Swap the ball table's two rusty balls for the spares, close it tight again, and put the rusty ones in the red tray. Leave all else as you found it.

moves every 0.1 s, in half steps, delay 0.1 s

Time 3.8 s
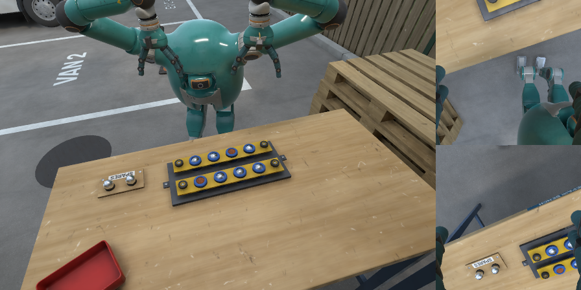C544 R447595444500600500599500487126t500425646i512574647m488574647e377553467 L528593435500600500401500514126t500575645i512426647m488426647e592562465

hold
R500494500e501506492 L500494500
R500480502498500500500e501512478 L500478502498500500500e499500486
R500462504e506506474 L500460504e499492480
R500448502498500500500e509494479 L502450502498500500500e497480484
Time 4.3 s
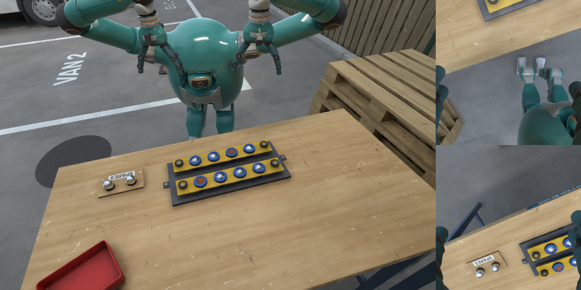C544 R447592445500600499599499487126t500425646i512574647m488574647e377554464 L528590436500600499401500514126t500575645i512426647m488426647e592562464

R502444502498500502500e513484485 L502444504498500500500e495472488
R500448504e510476495 L502448504e494468494
R500454502e508474503 L500454502498500500500e494466498
R500462502500500500500e508476505 L500460500e496468500
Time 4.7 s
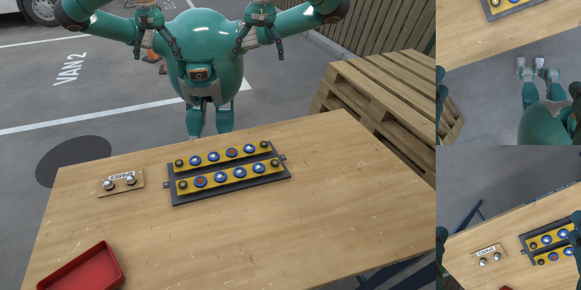C544 R447580446500600498599500487126t500425646i512574647m488574647e380551462 L528578436499600498401500514126t500575645i512426647m488426647e591556462

R500462500e507474509 L500460500e496466502
R500462498e509474513 L500462498e494466504
R500472496502500500500e509482515 L498472496502500500500e493468510
R499492492504500500500e510500507 L498492494504500500500e495476510
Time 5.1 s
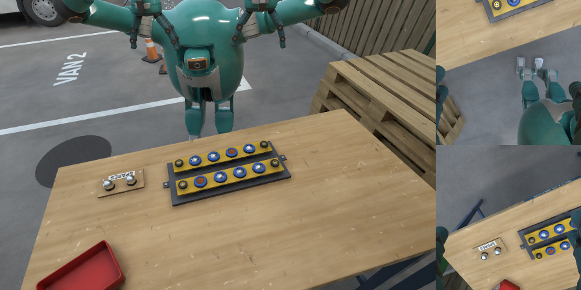C544 R448571445500600498599500487126t500425646i512574647m488574647e381545463 L528569436499600497401500514126t500575645i512426647m488426647e590549462

R499508492504500500500e504518496 L499506492504500498500
R498512494 L501510492
L500500498500500500500
hold
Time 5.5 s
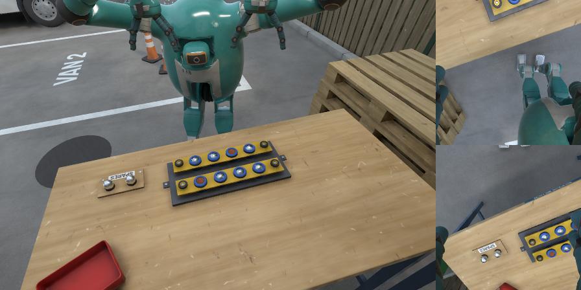C544 R447572444500600500599500487126t500425646i512574647m488574647e383547464 L528570435500600500401500514126t500575645i512426647m488426647e589546463

L500494504
B502499502
B510497511
B523494524
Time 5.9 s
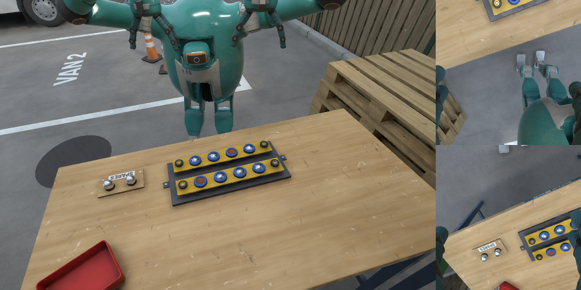C544 R448571444500600500599500487126t500425646i512574647m488574647e383547463 L528570435500600500401500514126t500575645i512426647m488426647e589546463

B537490538
B548488549
B555486557
B559485561
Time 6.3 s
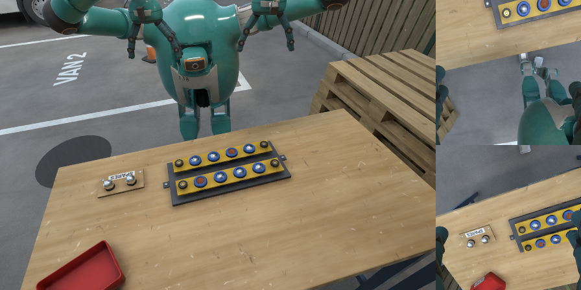C544 R452572424500600500600500500126t500425646i512574647m488574647e385546440 L533570425500600500400500502126t500575645i512426647m488426647e590546461

B559486562
R502498501 B555487558
B548488550
B538490540
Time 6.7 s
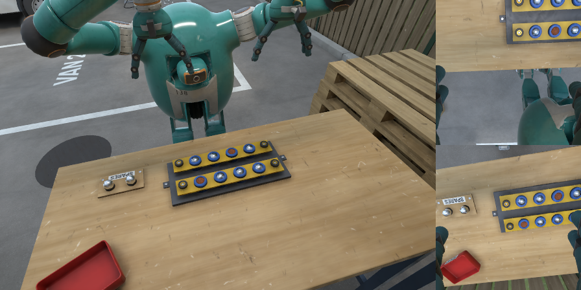C544 R463572397500600500598500518126t500425646i512574647m488574647e395546400 L543570413500600500401500484126t500575645i512426647m488426647e592546459

B526493528
B512497514
hold
hold
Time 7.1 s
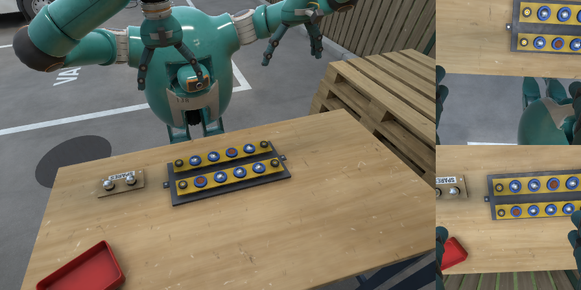C544 R469572387500600500597500525126t500425646i512574647m488574647e402546382 L548570408500600500403500476126t500575645i512426647m488426647e594546458

hold
hold
hold
hold
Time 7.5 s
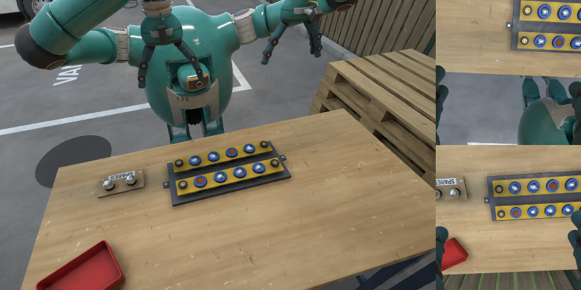C544 R469572388500600500597500524126t500425646i512574647m488574647e402546382 L548570409500600500403500477126t500575645i512426647m488426647e594546458

hold
hold
hold
hold
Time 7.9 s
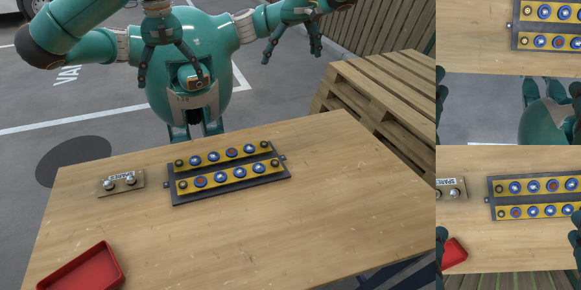C544 R469571388500600500597500525126t500425646i512574647m488574647e402546382 L548569409500600500403500477126t500575645i512426647m488426647e594546458

E493512
E477537
E460565
E450581
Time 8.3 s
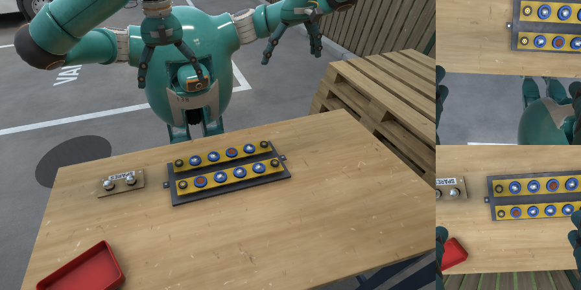C544 R469571388500600500597500524126t500425646i512574647m488574647e402546382 L548569409500600500403500477126t500575645i512426647m488426647e594546458

E454575
E470549
hold
hold
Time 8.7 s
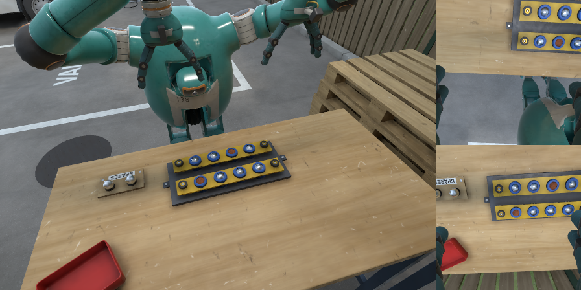C544 R469571388500600500597500525126t500425646i512574647m488574647e402546382 L548569409500600500403500477126t500575645i512426647m488426647e594546458

hold
hold
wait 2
R498514500500518500500t500505500i500495500m500495500e484486507 L496516499500516500500t500495500i500505500m500505500e502496509
R496532499500540500500t500512500i500488500m500488500e468470516 L493536496500536500500t500488500i500512500m500512500e503494515
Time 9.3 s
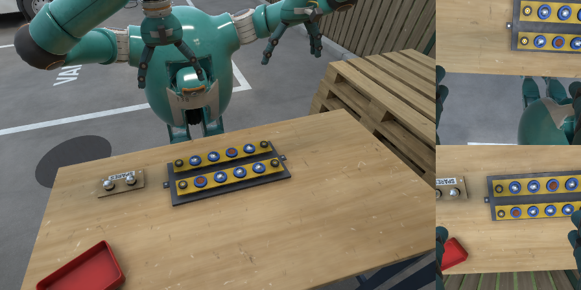C544 R469571388500600500597500525126t500425646i512574647m488574647e402546382 L548569409500600500403500477126t500575645i512426647m488426647e594546458

R493552496500568500500e458460524 L489560494500560500500t500488500i500512500m500512500e506504511
R491568494500590500500t500510499i500490499m500490499e461474518 L487580493500580500500t500490500i500511500m500511500e510522502
R489580494500602498500t500507500i500489500m500489500e468498508 L484596490502592500500t500493500i500511500m500511500e512536492
R489584494500606498500t500506500i500489500m500489500 L482600490502598500500t500495500i500511500m500511500
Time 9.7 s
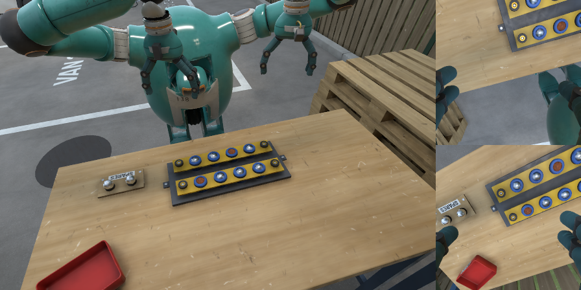C544 R468582387499600500597500478107t500437646i512561647m488561647e395540386 L545582408500600500402500518106t500562646i512439647m488439647e595548460

R489582494498608500500t500506500i500488500m500488500 L482598490500600500500t500495500i500511500m500511500
R489584496500608500500t500506500i500489500m500489500 L484600490500602502500t500494500i500511500m500511500
R489584496500608500500t500507500i500488500m500488500 L484600490500602502500t500492500i500511500m500511500
R489584494498608500500t500508500i500488500m500488500 L482598490500600500500t500492500i500511500m500511500e502546480
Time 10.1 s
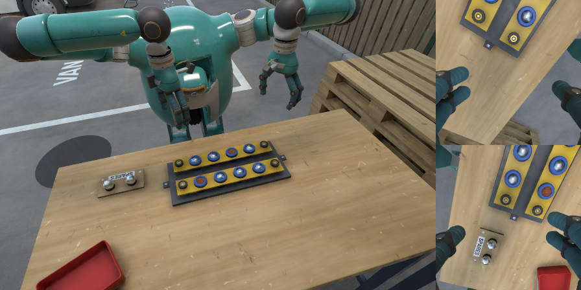C544 R465600386500600500552500414085t500445646i512548647m488548647e390544385 L542604406500600500440500580087t500556646i512452647m488452647e597558456

R489584494498608500500t500509500i500488500m500488500 L482600490500600500500t500491500i500512500m500512500e499546477
R489582494500608498500t500509500i500488500m500488500 L482598490500600500500t500491500i500512500m500512500e497552477
R487584493500610500500t500509500i500488500m500488500 L483596492500596502500t500491500i500512500m500512500e496554481
R489582494498608500500t500509500i500495500m500495500 L484586490500588502500t500491500i500505500m500505500e494548482
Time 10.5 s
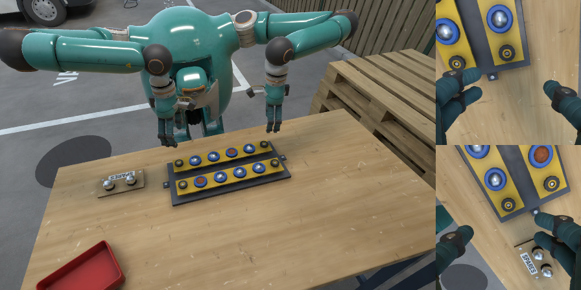C544 R463619385500600500474500403062t500455646i512534647m488534647e389549384 L538626404500600501511499599063t500546646i512465647m488465647e596569450

R491582496498606500500t500511500i500495500m500495500 L487570493500570500500t500489500i500506500m500506500
R491576496498598500500t500512500 L491546496500548500500t500488500
R491558496500576500500t500502500e506520493 L496522497498524500500t500498499i500502499m500502499
R495540497500554500500t500509498i500491498m500491498 L500506500t500490498i500509498m500509498
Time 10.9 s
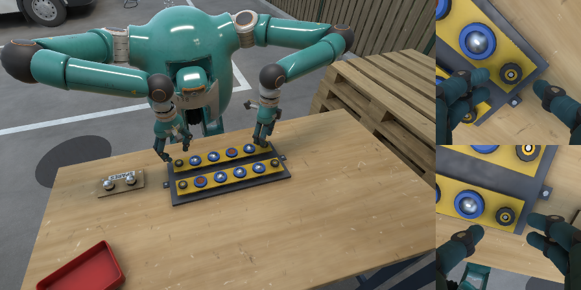C544 R461637384500600500414500450043t500467646i512527647m488527647e389555382 L535641402500600500559500580043t500533646i512473647m488473647e595578447

R498518498498528500500t500504500i500499500m500499500 L502498500500500500500t500495500i500501500m500501500
R498506500t500510497i500494498m500494498 Lt500490498i500506499m500506499
Rt500502501i500503501m500503501 L500500500t500499501i500497501m500497501
R500500500
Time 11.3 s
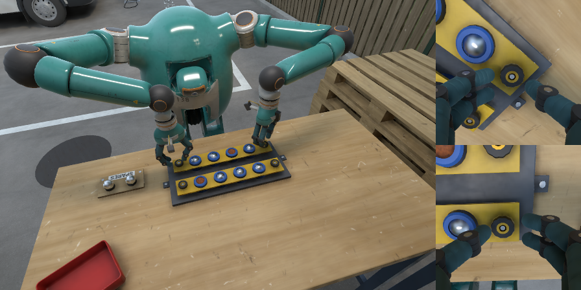C544 R460642383500600500404500473031t500474645i512522646m488522646e390556381 L535642402500600500562500578031t500526645i512478646m488478646e595578447

R502500500t500498501i500504501m500504501 L500500502500502500500t500502501
R507506508500492498500 L503504505500514500500
R511514515500486498500 L505510507500526500500
R509522514500490500500 L504520509500522500500
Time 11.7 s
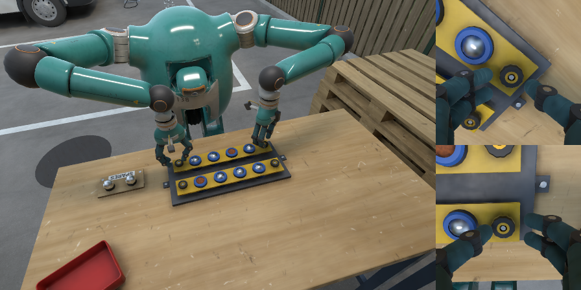C544 R460642384500600500404500470033t500474645i512525647m488525647e390557381 L535642402500600500565500576033t500526646i512475647m488475647e595578447

R505526507t500504500i500495500m500495500 L503524507500512500500t500495500i500505500m500505500
R502518502 L502518502
R500508500t500505500i500495500m500495500 L500508500t500495500i500505500m500505500
Rt500505500i500495500m500495500 Lt500497499i500503499m500503499
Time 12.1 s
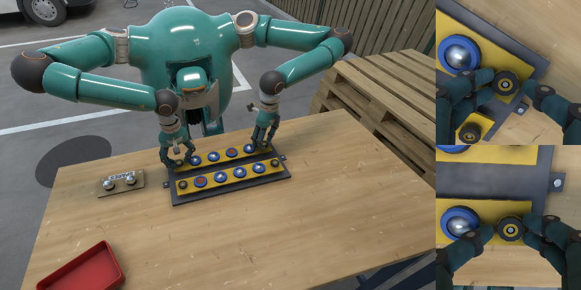C544 R462647386500600500406500466028t500477645i512522647m488522647e392560380 L536646403500600500573500568028t500523646i512478647m488478647e596580448

Rt500507498i500494498m500494498 L500502502t500488495i500510496m500510496
Rt500518492i500485494m500485494 Lt500479491i500517494m500516494
Rt500526486i500478490m500478490 Lt500477489i500519493m500519493
R500500500500490500500t500522490i500482493m500482493 L500500500500492500500t500474486i500521491m500521491
